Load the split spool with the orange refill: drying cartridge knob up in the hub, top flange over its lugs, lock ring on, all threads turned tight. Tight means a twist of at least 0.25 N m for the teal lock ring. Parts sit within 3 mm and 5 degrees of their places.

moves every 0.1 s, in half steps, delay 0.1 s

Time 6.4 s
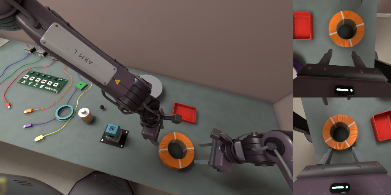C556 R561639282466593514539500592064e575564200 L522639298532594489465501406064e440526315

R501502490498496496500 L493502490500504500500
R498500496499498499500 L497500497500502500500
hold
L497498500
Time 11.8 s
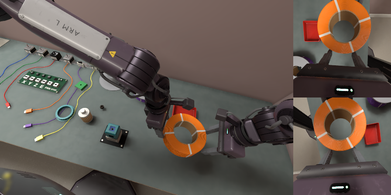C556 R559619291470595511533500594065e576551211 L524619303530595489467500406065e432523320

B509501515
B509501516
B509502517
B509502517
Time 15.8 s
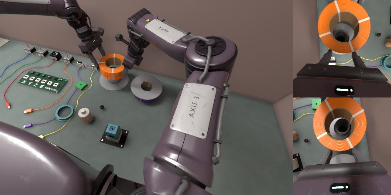C556 R481631384471595511537500593065e531548308 L446631398531594488464500407065e388541340

R482500505 L509504496
R487494502
L515494490
R486492500503500505500
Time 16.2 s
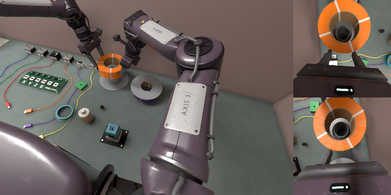C556 R480633386471595512537500593065e530549309 L445633399531594488464500407065e388542340

hold
hold
R487502502 L516504491
R487512502504500502500 L514514492500502493500
R487518502 L514522492
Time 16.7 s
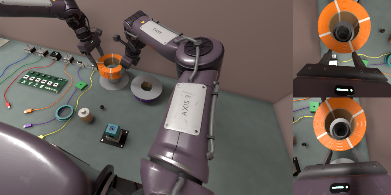C556 R480635386471595512537500593065e530550309 L445635399531594488464500407065e388544341

R487520502 L513522491
R487522502 L515522490
R488522501 L515522490
R487522499 L516524489
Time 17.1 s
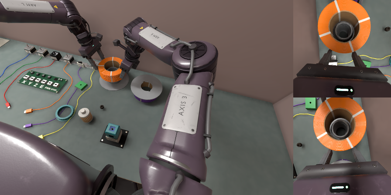C556 R480641386472595512537499593065e529554310 L445641400532594488464501407065e388547341

R487522499 L515524490
R487522502 L516522491
R487520502 L516522491
R487520499 L515522490
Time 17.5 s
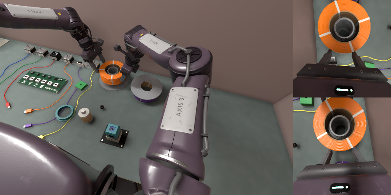C556 R480647386472595512537499593065e528557310 L445648400532594488464501407065e389551342

R487520499 L516522489
R488514501 L515516490
R487506502 L515508490
R486500500 L515502490
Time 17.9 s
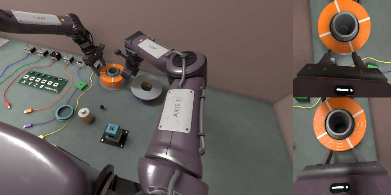C556 R480653386471595512537499593065e527560311 L445653400532594488464501407065e390554343

hold
hold
R498492497 L505494494498502497500
R507490493501500504500 L493490497
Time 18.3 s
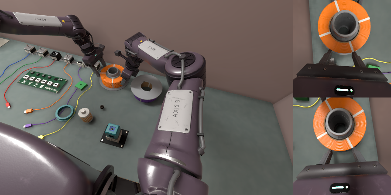C556 R480653386471595512537499593065e528560311 L445653400532594488464501407065e391554343

R513478491 L488476501498500497500
R518468490 L486460498499500498470
R521454488500502500500 L492446474500504503500
R528444481500504500500 L495440447501508504500
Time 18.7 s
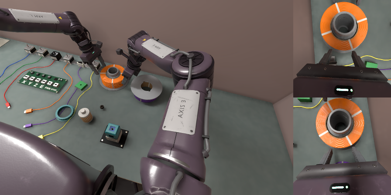C556 R482648385470595512537500593064e533556309 L443648399533593487462500407064e387549342

R549452468499508498500 L494452421503512505500
R568470458498512497500 L493472403502514506500
R576484455498512497500 L496482396502516506500
R577492453498512497500 L497488397503516508500e457490484
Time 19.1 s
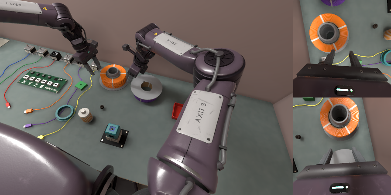C556 R494639378473595514544499590064e546551301 L441639381528595486454500411034e374540337

R576494455498514497500 L494490397503516508500e461504486
R576496455498514497500 L494488397502518506500e465498485
R574496453498512497500 L492488398503516505500e474490484
R574496453498512497500 L492490398505516507500
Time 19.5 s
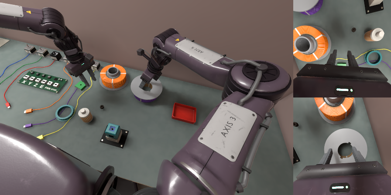C556 R511638368476596515553500585064e559549290 L440637359521597485443500418034e364539332

R568498458498512497500 L493490400505516507500
R561500462496512498500 L497488405503516505500
R550504470496510498500 L495492416502514506500
R537506476498506497500 L495494433501510504500
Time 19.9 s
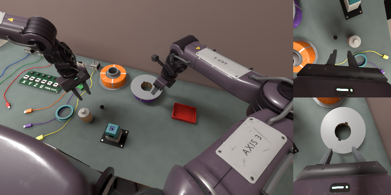C556 R526638359480597515560500580064e567550281 L438634337515598487433500425034e361537330

R523508484499504498500 L496494452501508502500
R511508492 L495496469501506502500
L496498481
R499502498 L499498491
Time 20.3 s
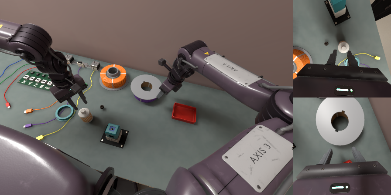C556 R530640356481597515562500578064e568550279 L438634328512598487430500429034e361536330

hold
R499498498
L500500497
hold
hold
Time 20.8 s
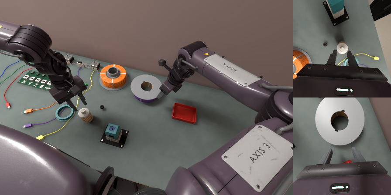C556 R530640356481597515562500578064e568550279 L438634328512598487430500429034e361536330

L499498498
L499506496
L501518494
L501528492503500500500e515506511
L501530494
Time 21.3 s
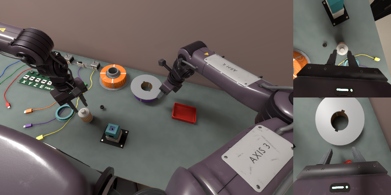C556 R530640356481597515562500578064e568550279 L438636327512598487430500429034e361537330

L499526496
L498518497
L499510498
hold
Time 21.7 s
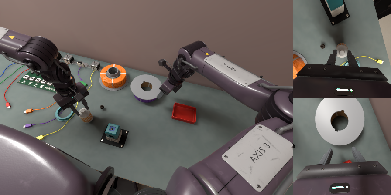C556 R530640356481597515562500578064e568550279 L438642327512599488430500429034e364539332

hold
L499498498500500500476
hold
hold
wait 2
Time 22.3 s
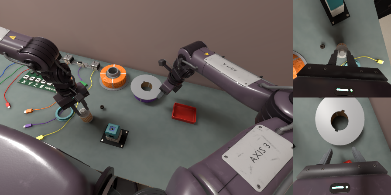C556 R530640356481597515562500578064e568550279 L438642327512599488430500429019e364539332

hold
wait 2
L502482503
L505464514500496500500
L512454538500490500500
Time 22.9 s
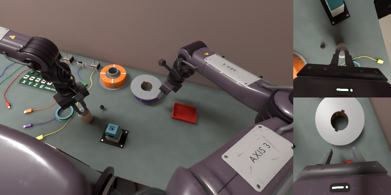C556 R530640356481597515562500578064e568550279 L439639328512599488430500429019e363538332

L523452564502486499500
L529458580500482500500
L532464588500480500500e537484511
L533468589500480500500e541486513
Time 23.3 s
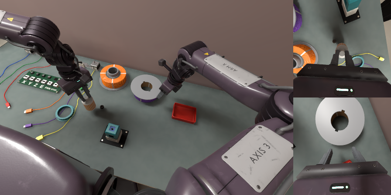C556 R530640356481597515562500578064e568550279 L444630343513599489439500421019e368534333

L533470589502478499500e546490514
L532472588502478499500
L530472589502480499500
L530472589500480500500
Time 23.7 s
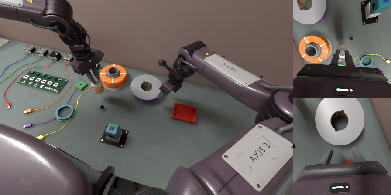C556 R530640356481597515562500578064e568550279 L452624363515598492453500412019e378532335

L531472590500480500500
L531476586502480499500
L527482581502480499500
L521492568503484500500
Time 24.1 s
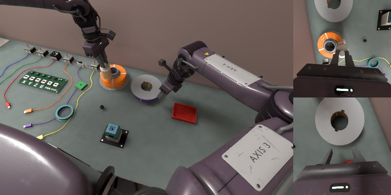C556 R530641356481597515562500578064e568550278 L459618383517598494467500406019e393533338

L517504552503488500500
L508512529502492499500
L500516510
L497510500
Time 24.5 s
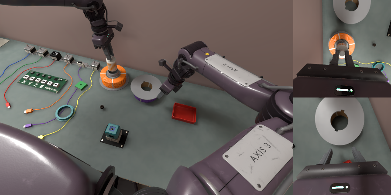C556 R531641356481597515562500578064e568550278 L463620393517598496474500403019e401536339

hold
hold
hold
L496508498498500501500
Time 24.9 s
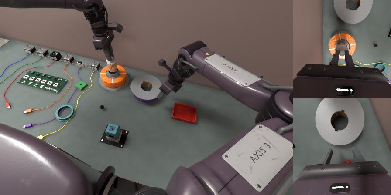C556 R530640356481597515562500578064e568550278 L463621393517598496475501403019e401536339

L496516498
L495520496500500503500
L497520495
L498520497
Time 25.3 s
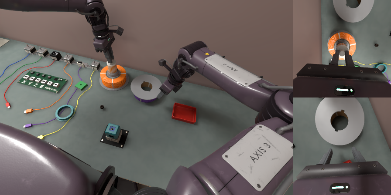C556 R530640356481597515562500578064e568550278 L462625393516599495474499403019e402538339

L496520498
L496520498
L496518498
L498518497
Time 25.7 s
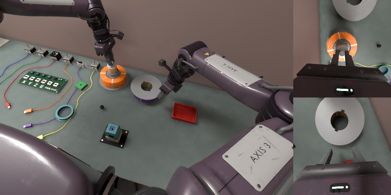C556 R530640356481597515562500578064e568550278 L462630393515599495474499403019e402541340

L498520497
L496520498
L496518498
L496518498
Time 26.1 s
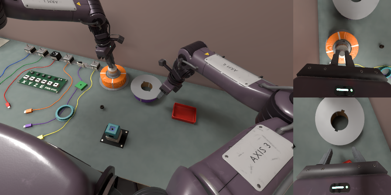C556 R530640356481597515562500578064e568550278 L462635393515599495474499403019e403543341

L496520498
L498520497
L498518497
L496516498
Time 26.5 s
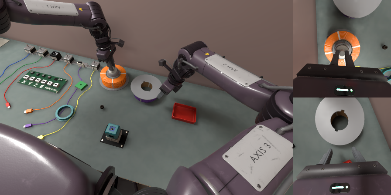C556 R530640356481597515562500578064e568550278 L462639393515599495475499403019e403546341

L496512498
hold
L496502498
hold
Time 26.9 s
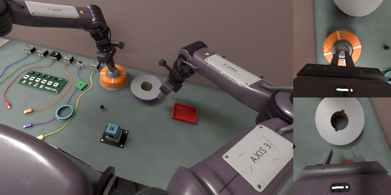C556 R530640356481597515562500578064e568550278 L462641393516599495474500403019e403547342

hold
L497498500
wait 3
L498498497
hold
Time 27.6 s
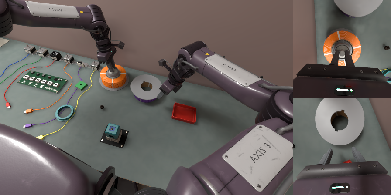C556 R530640356481597515562500578064e568550278 L462641393515599495475499403019e403547342

hold
hold
L498498497500500500511
hold
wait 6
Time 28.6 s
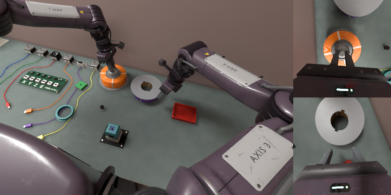C556 R530640356481597515562500578064e568550278 L463641393515599495475499403030e403547341

hold
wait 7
L499486496502502499534
L507474495500504497500
L530474491499514496500
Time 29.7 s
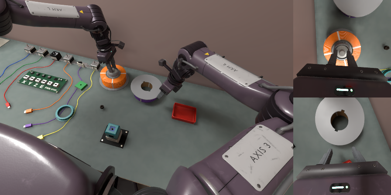C556 R530640356481597515562500578064e568550278 L463639393516599496474500404030e403545341

L553482485499524496500
L566492483499528496500
L571502482498530494500
L565508484497528495500
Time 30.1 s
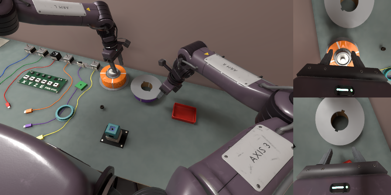C556 R530640356481597515562500578064e568550278 L476636390518598491457500410064e415546339

L556510486497524495500
L547512487499520496500
L535514488499516496500
L520512491499512498500
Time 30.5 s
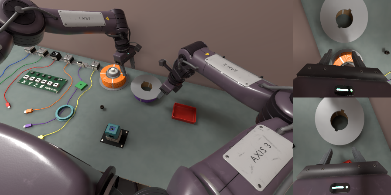C556 R531641356481597515562500578064e568550278 L488639388519597486441500419064e428551335

L507512493499506498500
L499506496
L496502498
L495500496
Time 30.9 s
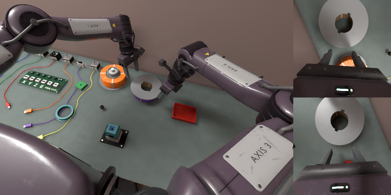C556 R530640356481597515562500578064e568550279 L491641387519597484438500422064e430554334

hold
hold
hold
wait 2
L494498495
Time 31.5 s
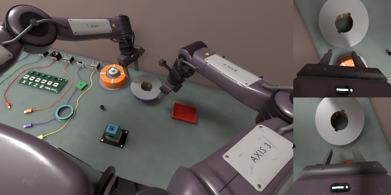C556 R530640356481597515562500578064e568550278 L491641387519597484438500422064e430553334

hold
hold
hold
R496514498502500499500 L498514497
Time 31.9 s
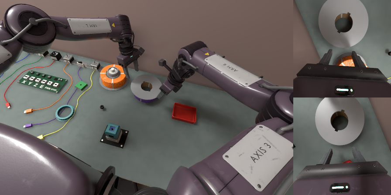C556 R530640356481597515562500578064e568550278 L490641387519597484438500422064e430553335

R495532496 L498530497503500500500
R493540497 L500538493
R492538503 L501534494
R487528506 L506526488
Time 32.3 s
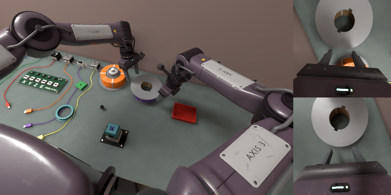C556 R530649356481597515562500578064e568554280 L491649387519597485438501422064e432558334

R482514510 L510514483
R483504507 L509504484
R487500506 L505498489
L505498487
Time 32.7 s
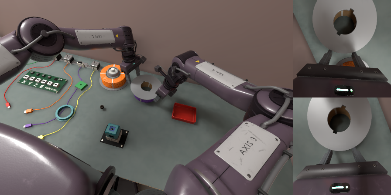C556 R528651358482597515562500578064e566555283 L493651386519597486438501421064e433559333

hold
hold
R484480509503498500500 L501482487499500498500
R478464513503494500500 L490466490499496498500
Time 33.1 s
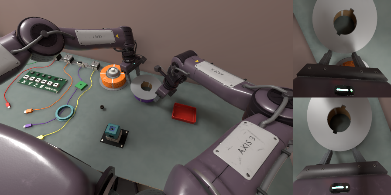C556 R528650358482597514562500578064e566555283 L493650386518597487439501421064e432558334

R457452530501484502500 L462460495496486498500
R439452542501476502500 L437458497496478498500
R424454555504470502500 L422458503498472497500
R418460560504468502500 L416462502498470497500
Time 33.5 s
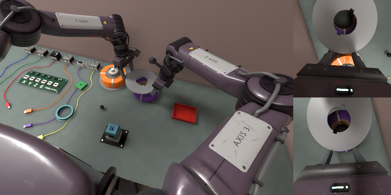C556 R518642366480597511549500587064e558550291 L480641388520597490452501412064e415548340

R415464560502466503500 L415466501498468497500e404486513
R413466561502466503500 L418468501498468497500
R411468562504466502500 L419470503496468498500
R412472559503466500500 L422474503496468498500
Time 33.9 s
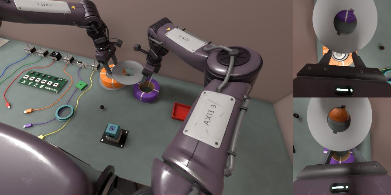C556 R502635379478597505525500597065e539548305 L459635390522597496476501403064e392544341

R412482559501466502500 L425482504498470497500
R414494555502470503500 L429492503499472498500
R428510543504476502500 L445510502499478498500
R446524528504482502500 L468526500499484498500
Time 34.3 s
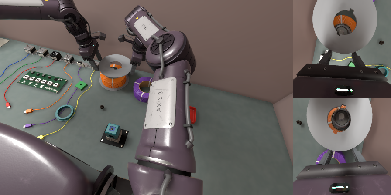C556 R487635391478597500503501600065e509552314 L442634393523597501498501400064e377545339

R468526513 L491530497
R486522500 L507522495
R491512494502500503500 L514510492
R491502494e503500500
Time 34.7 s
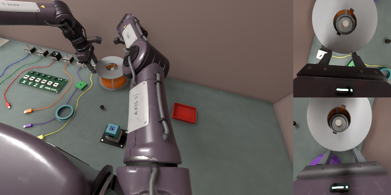C556 R484640394477597499499500600065e503558314 L440640393522597501502501400064e375547339

Re503498500 L510496493499502496500
hold
hold
hold
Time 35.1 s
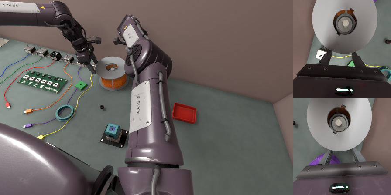C556 R484640394478597500499500600065e504557314 L439640393523597501503501400064e375548339

hold
R493506490501502504500 L516502491499504498500
R495514486 L516510491500506500500
R495518489501502504500 L517514493
R493518490501502504500 L515514494
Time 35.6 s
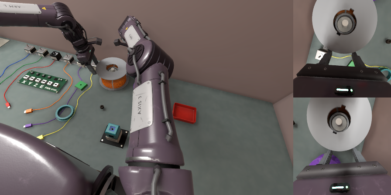C556 R484642393477597500499500600065e506558314 L440642393522598501501501400064e376548339

R491518491 L514516492
R490518492 L513516494
R490518492 L513516494
R490518492 L513516494
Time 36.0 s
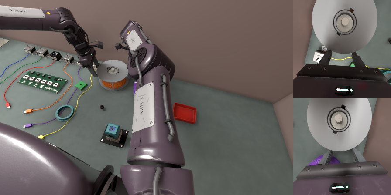C556 R484647393476597500500500600065e506561314 L440647393522598501501501400064e377551340

R493516493 L514514495
R491512491 L514510495
R490506492 L513504494
R490502492 L513500494
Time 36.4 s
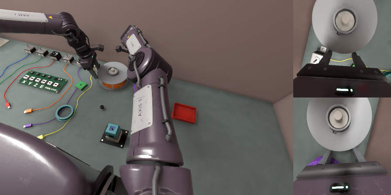C556 R485650393476597500500500600065e505563314 L440650393522598501501501400064e377552340

hold
hold
R501500492 L503496493499504498500
R510496493e503506500 L494492495
R515490494501502502500e504504499 L487478495
